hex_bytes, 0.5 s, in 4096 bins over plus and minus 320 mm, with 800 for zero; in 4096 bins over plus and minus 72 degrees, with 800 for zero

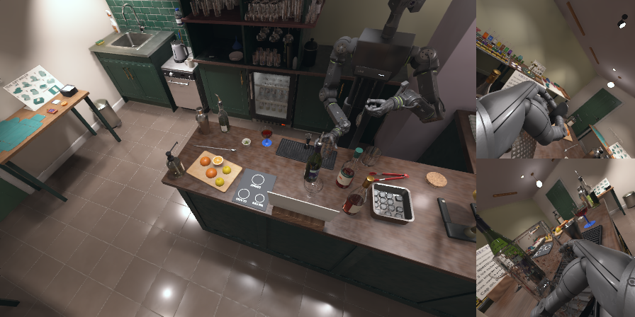R 423 1064 881, -28 17 -94, -96 -2 28, 81, tips 14 -19 100, 17 101 96, 3 99 101, -11 98 98, -24 97 79. L 504 699 809, -91 5 41, 41 0 91, 8, tips 15 -24 90, 15 -53 91, 5 -37 57, -8 -35 51, -18 -34 46. Base. Camera 1141, -8 79 61, 99 10 0

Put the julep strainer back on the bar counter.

8088047848008008000007FA8058058017E381C8008008008008008008017F5806800800800800800800FFF800800800800800800800800800800800800800800800800800800
